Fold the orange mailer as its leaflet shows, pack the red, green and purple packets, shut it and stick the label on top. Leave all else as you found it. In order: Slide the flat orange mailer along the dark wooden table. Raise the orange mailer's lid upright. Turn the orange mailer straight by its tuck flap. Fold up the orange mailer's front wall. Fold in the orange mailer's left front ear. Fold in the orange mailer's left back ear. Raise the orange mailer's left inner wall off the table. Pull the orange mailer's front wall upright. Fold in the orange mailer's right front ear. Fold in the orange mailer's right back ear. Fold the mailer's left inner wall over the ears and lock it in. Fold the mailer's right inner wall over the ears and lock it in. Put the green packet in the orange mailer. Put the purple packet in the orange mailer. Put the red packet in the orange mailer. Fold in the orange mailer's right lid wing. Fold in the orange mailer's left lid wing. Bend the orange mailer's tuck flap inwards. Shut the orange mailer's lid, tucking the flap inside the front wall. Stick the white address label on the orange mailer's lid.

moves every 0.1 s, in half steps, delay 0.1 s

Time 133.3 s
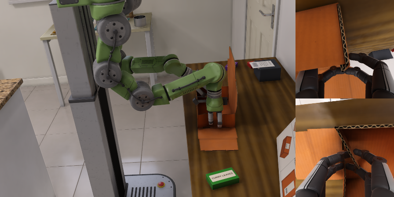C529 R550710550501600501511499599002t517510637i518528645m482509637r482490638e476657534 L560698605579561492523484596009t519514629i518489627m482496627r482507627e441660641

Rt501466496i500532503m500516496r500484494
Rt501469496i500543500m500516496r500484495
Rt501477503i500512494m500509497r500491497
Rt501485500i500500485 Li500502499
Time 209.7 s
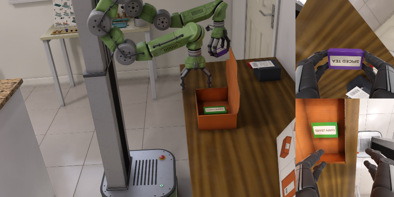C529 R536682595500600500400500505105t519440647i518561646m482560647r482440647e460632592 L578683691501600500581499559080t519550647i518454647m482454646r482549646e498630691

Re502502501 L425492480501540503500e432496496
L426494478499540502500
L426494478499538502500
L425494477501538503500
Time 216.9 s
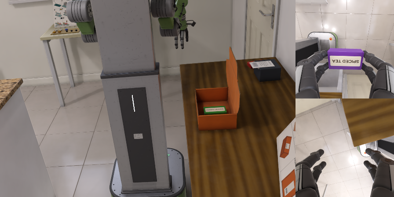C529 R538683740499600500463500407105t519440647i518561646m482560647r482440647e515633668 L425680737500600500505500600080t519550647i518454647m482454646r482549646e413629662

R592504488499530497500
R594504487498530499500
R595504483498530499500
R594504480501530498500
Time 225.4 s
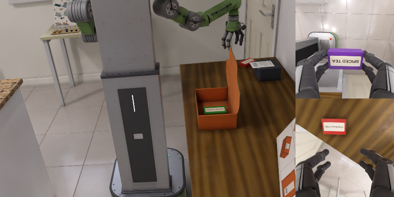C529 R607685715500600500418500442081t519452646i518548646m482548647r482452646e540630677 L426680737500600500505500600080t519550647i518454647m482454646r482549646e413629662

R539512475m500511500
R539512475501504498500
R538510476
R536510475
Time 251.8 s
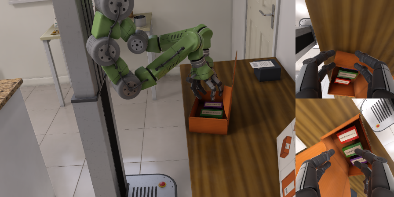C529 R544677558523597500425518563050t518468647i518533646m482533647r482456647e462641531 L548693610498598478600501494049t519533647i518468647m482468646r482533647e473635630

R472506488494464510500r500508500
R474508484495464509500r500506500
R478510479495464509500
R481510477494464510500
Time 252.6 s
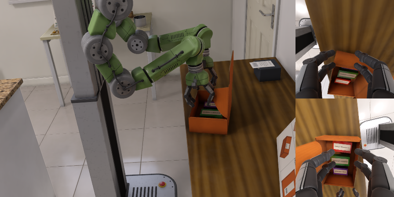C529 R536681550509600502402508517050t518467646i518533646m482533647r482467647e459639530 L548693610498598478600501494049t519533647i518468647m482467647r482533647e473635630

R513524426524482510500
R535530458525490506500
R545536492518496502500 Lm500491503
R531542510509498501500
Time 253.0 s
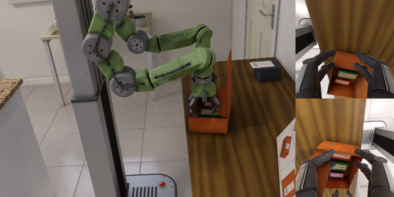C529 R541686539502598519400501507050t518467646i518533646m482533647r482467647e465639531 L548693610498598478600501494049t519533647i518468647m482465647r482533647e473635630

R506556513 Lm500491502
R496566510
R504558505 Lm500499500
Lm500507498
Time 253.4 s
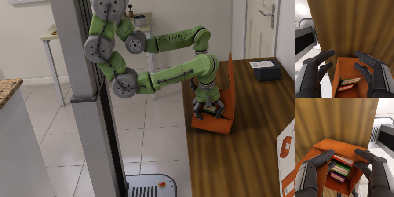C529 R543689541508598520400507507049t518468646i518533646m482533647r482467647e464641531 L546695611499598479600500494049t519533647i518468647m482458649r482533647e472635630

Rt500498501 Lm500509498
Rt501497502
hold
R499544502t501497502 Lt500498500i500502500m500502500r500498500
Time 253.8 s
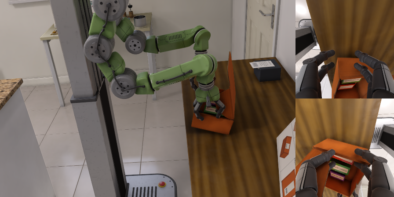C529 R543690540510598519401508507048t518469645i518533646m482533647r482467647e463641531 L546695611499598479600500494049t519533647i518468647m482466647r482533647e472635630

Rt501496502 L508484502t500495500i500505500m500505500r500495500
L506460509t500495500i500505500m500505500
L516444519507500497500t500495500i500505500m500505500r500495500
Rt501496502r500500499 L526444530513500494500t500497499i500504499m500504499
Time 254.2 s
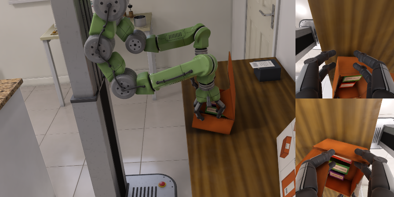C529 R544690540510598519401509507049t518468646i518533646m482533647r482467647e463641531 L547689612500598479600499494040t519528647i518472647m482470647r482529647e472634630

L547446543520500491500t500491498i500513497m500513497r500487497
Rt501495503 L567450551521498489500t500499500i500501500m500502500r500498500
L586454548521498489500t500502501i500498501
L594460539520498491500
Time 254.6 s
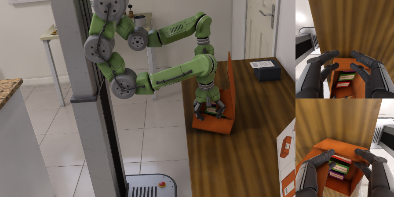C529 R544690540510598519401509507049t518468646i518533646m482533647r482467646e463641531 L556678622507599492600492494028t519523646i518478646m482477646r482522646e480630630

L601466527513500494500
Rt501494502r500500501 L600472517
L573484507
Rt501493502 L537496501
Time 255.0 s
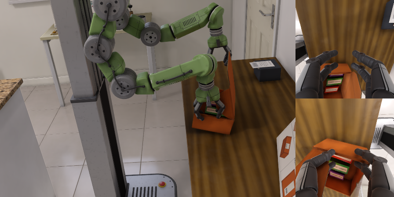C529 R544690540510598519401509507048t518469647i518533646m482533647r482467646e463641531 L575671628511599499599489494035t519526647i518475647m482474646r482525646e496626629

L511502497
Rt501492502
hold
hold
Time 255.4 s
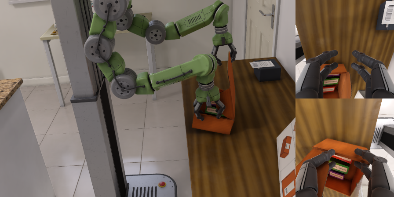C529 R543690540510598519401509507049t518468647i518533646m482533647r482467647e463641531 L576670628511599499599489494036t519526647i518474647m482474647r482525646e496626629

Rt501493502 L509506496
L512508496
Rt501492502 L514510497
L514508497
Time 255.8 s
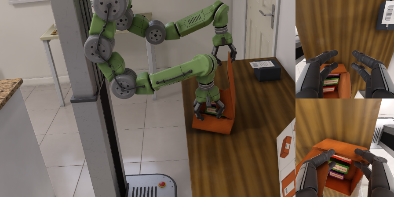C529 R544690540510598519401509507049t518468647i518533646m482533647r482467647e463641531 L577671628511599499599489494036t519526647i518474647m482474647r482525646e497626629

hold
L509504496
hold
hold
R496524502t502492502
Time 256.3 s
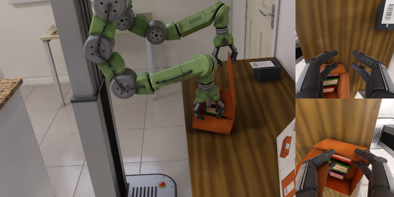C529 R543690540510598519401509507050t518468647i518533646m482533647r482467647e463641531 L578671627511599499599489494036t519526647i518474647m482474647r482525646e497626629

R495506501
R497492501
R490482501t500499500i500499500m500498500r500502500
R470478507502500508500t499511497i500490498m500490498r500510498
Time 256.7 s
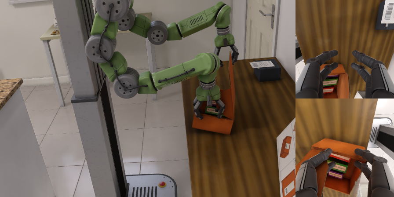C529 R543687540504598520400502506057t520460648i518533646m482533647r482467647e464640531 L579672627510599499599490494036t519526647i518474647m482474647r482525646e497626629

R447480514t498521495i500478495m500478494r500523494
R428484514t499527492i500468489m500469489r500531489
R421490506t499497501i500509502m500509502r500491502
R439496493496508502500t500487503r500480505
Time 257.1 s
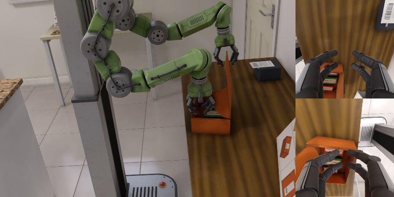C529 R530684542502598521400501507011t518483643i518510641m482510641r482490641e453638532 L579671627511599499599489494036t519526647i518474647m482474647r482525646e497626629

R466502479490516501500m500523506
R486510449484524500500
R495514427484526500500
R499510443488518500500
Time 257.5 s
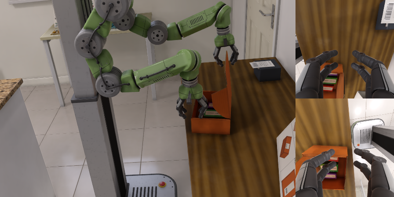C529 R526685533505599512402502521049t518467647i518532647m482532647r482468647e447638533 L579672627511599499599489494036t519526647i518474647m482474647r482525646e497626629

R498504476
hold
hold
hold
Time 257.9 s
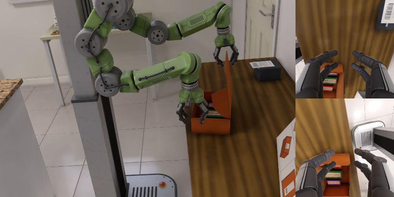C529 R525686530505599509403503524050t518467647i518532647m482533646r482467647e447638533 L579671627511599499599489494036t519526647i518474647m482474647r482525646e497626629

hold
R519528495
R538554491501500498500
R547562491507500497500
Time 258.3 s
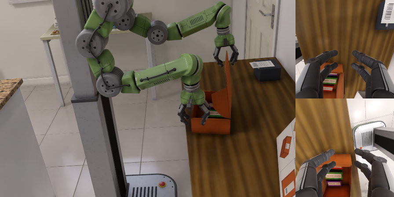C529 R529691529505599509403503524050t518467647i518533647m482533646r482467647e451639533 L579672627511599499599489494036t519526647i518474647m482474647r482525646e497626629

R546552493512500496500
R543546496521498496500
R537538497528498496500
R528528503525500497500
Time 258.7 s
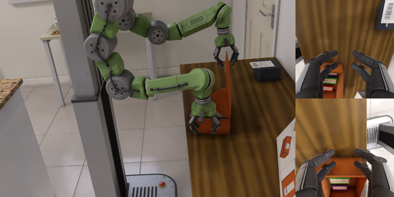C529 R539701529506597523403501523050t518467647i518533647m482533646r482467647e460642532 L579672627511599499599489494036t519526647i518474647m482474647r482525646e497626629

R520518510515500498500
R515508518507498500500
R511502521503496499500
R512500519501494498500
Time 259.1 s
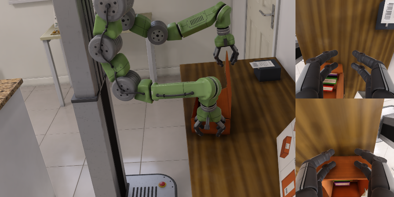C529 R543703532506595530402499522050t518467647i518533647m482533646r482467647e464643531 L579672627511599499599489494036t519526647i518474647m482474647r482525646e497626629

R512500515501492498500
R515500514500490500500
R516498512500490500500
R516498512500490500500
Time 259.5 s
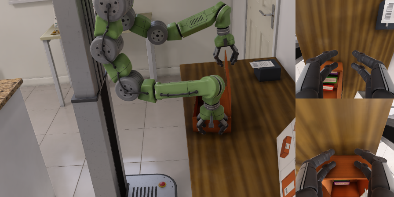C529 R546703534505595531401500516050t518467647i518533647m482533646r482468647e467643531 L579672627511599499599489494036t519526647i518474647m482474647r482525646e497626629

R517498510500490500500
R518498509498492499500r500499500
R517500506498492499500
R518500504501490498500
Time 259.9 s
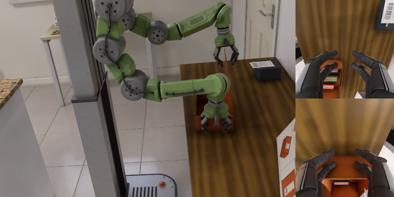C529 R549703536503595531401500510050t518467647i518533647m482533646r482468646e471643530 L579672627511599499599489494036t519526647i518474647m482474647r482525646e497626629

R518498504501490498500r500498500
R512498503
hold
hold
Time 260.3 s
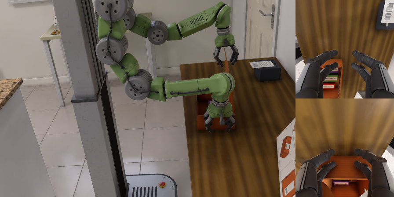C529 R552703537502595531400500505050t518467647i518533647m482533646r482467646e475642530 L579672627511599499599489494036t519526647i518474647m482474647r482525646e497626629

hold
hold
hold
R497498498r500499501
hold
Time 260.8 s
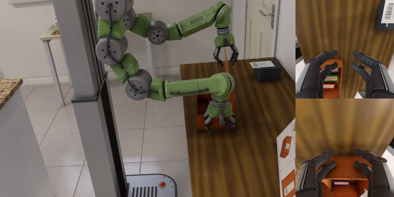C529 R552703537502595531400500505050t518467647i518533647m482533646r482466646e475642530 L579672627511599499599489494036t519526647i518474647m482474647r482525646e497626629

Rr500500501
R497500501r500501500
hold
R496498500r500501499 L496498500
R484486495500504500500 L488496497500506500500
R473474491500508500500 L479494496500510500500
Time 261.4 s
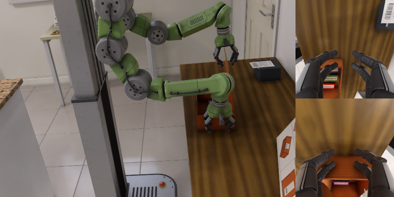C529 R552703536502595531400500505050t518467647i518533647m482533646r482467647e473642530 L579672627511599499599489493036t519526647i518474647m482474647r482525646e496626629

R466466494500510500500 L482496498500510500500
R464462497500508500500 L491496499
R466454505497504501500
R469452512496502502500
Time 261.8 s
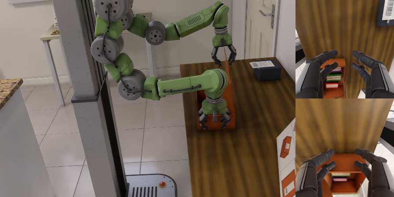C529 R545696535504595531401501512050t518467647i518533647m482533646r482467646e466642531 L576671627511599499599489488036t519526647i518474647m482474647r482525646e494626629

R475464522496500502500
R483482527496500502500
R493504524
R498522515
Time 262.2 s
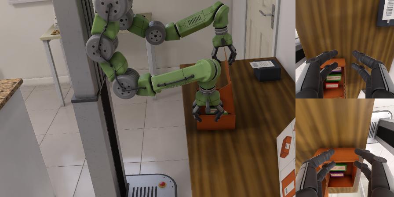C529 R541690539503596528401500512050t518467647i518533647m482533646r482467646e463641531 L576671627510599499599490488036t519526647i518474647m482474647r482525646e495626629

R499528509
R501524503
R497518501
R496518500r500499501
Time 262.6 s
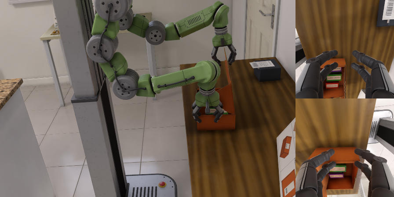C529 R541693541504596528401500512050t518467647i518533647m482534646r482468646e463641531 L576671626511599499599489488036t519526647i518474647m482474647r482525646e495626629

hold
Rm500498502r500499502
Rr500498502
hold
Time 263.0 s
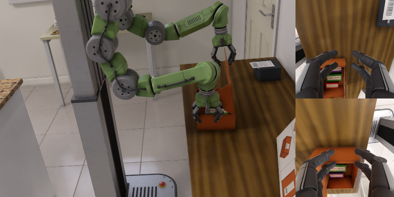C529 R541693541504596529401500512050t518467647i518533647m482534646r482468646e463641531 L576671627511599499599489488036t519526647i518474647m482474647r482525646e495626629

L497498501
L495496501
Rm500497502r500497502 L495496501
L497498501
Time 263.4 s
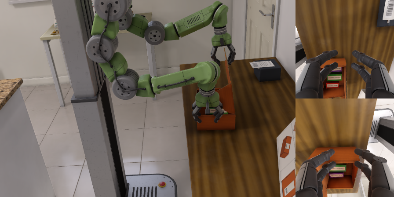C529 R541693541504596529401500512050t518467647i518533647m482534646r482468646e463641531 L575670627511599499599489488036t519526647i518474647m482474647r482525646e494626629

hold
hold
Rr500497502 L505500468502500501500t500496500i500504500m500503500r500497500
L510502438502498501500t500495500i500505500m500505500r500495500
L504502425t500494500i500505500e508494479
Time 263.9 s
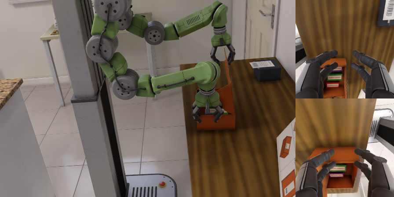C529 R541693541504596529401500512050t518467647i518533647m482533647r482468647e463641531 L575670623510599499599490488032t519524647i518476647m482476647r482524646e495626628

L495502431499494502500t500495500i500505500m500505500r500495500
Rr500496501 L494500449497482501500t500496499i500506499m500505499r500495499
L495502469496470500500t500488496i500517494m500517494r500483494
Rm500497501r500495501 L499500483496464500500t500497499i500503499m500503499r500497499
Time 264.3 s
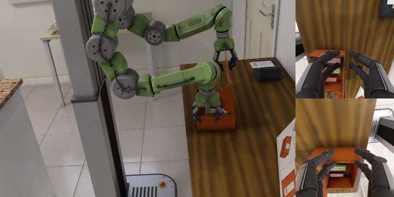C529 R541693541504596529401500512050t518467647i518533647m482534647r482468647e463641531 L575670611510600500599490497019t519518646i518483646m482482646r482518646e495626625

L498502487496464500500t500502501i500497501m500497501r500503501
L498502492496464500500t500506502i500492503r500508503
L495502497495464501500m500496502
L494498499496464502500
